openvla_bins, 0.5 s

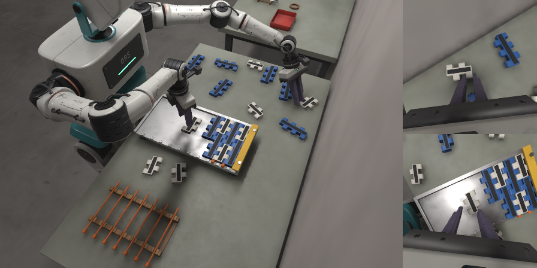R -60 -62 1114, 8 52 85, 54 69 -48, 45. L 433 -148 1298, 32 82 47, -77 52 -37, 18. Base. Camera 1827, 0 -59 -80

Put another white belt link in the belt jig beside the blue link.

129 119 129 125 163 188 80 128 128 128 128 128 128 1 128 128 128
